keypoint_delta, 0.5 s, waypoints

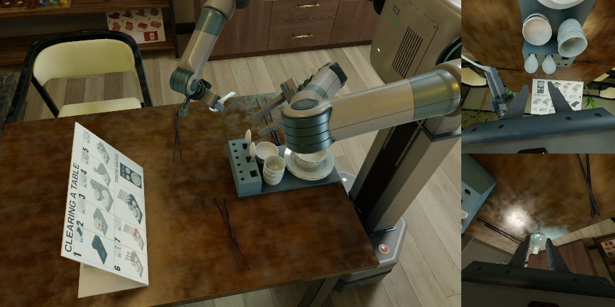R -40 924 992, 34 81 48, -80 -1 60, 41. L 105 830 804, -76 64 -12, 29 17 -94, 51. Base. Camera 1039, 1 77 64, 100 -2 0

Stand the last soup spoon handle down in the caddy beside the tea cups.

R536357476450529476486523460 L458383425556534499532534441 B501500500
